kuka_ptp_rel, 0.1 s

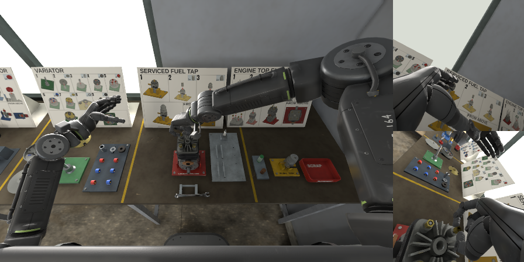R joints 101 17 -123 100 76 -24 29, 478 57 185, 0 -1 -100, 42 91 -1, 0, tips 7 32 90, 22 46 91, 5 36 59, -8 33 54, -18 34 48. L joints -7 34 14 117 84 -37 32, 504 256 299, 38 -90 -22, -92 -35 -17, 81, tips 13 10 103, 18 -89 104, 3 -89 105, -11 -90 102, -24 -88 86. Torso joints 812. Base. Head 0 53. Camera 128 1 674, 60 0 -80, 0 -100 0

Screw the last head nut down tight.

R: GRIP(0.1)
